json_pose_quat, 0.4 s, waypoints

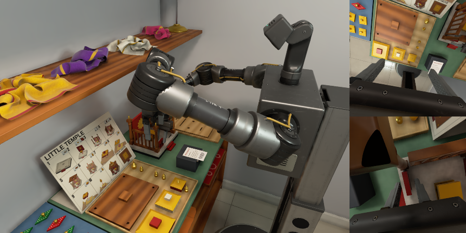R 616 -128 80, 2 28 -96, 100 -6 0, 34. L 507 149 354, 0 0 -100, 0 -100 0, 110. Base. Camera 135 860 884, 32 -80 -51, -93 -37 0
{"right": {"position": [0.616, -0.128, 0.080], "rotation": [0.097, -0.721, -0.679, -0.103], "gripper": 0.034}, "left": {"position": [0.507, 0.149, 0.354], "rotation": [0.000, 1.000, 0.000, -0.001], "gripper": 0.110}, "base": [0.000, 0.000, 0.000]}

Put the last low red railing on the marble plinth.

{"right": {"position": [0.594, -0.134, 0.122], "rotation": [0.105, -0.658, -0.739, -0.095]}, "left": {"position": [0.506, 0.149, 0.354]}}
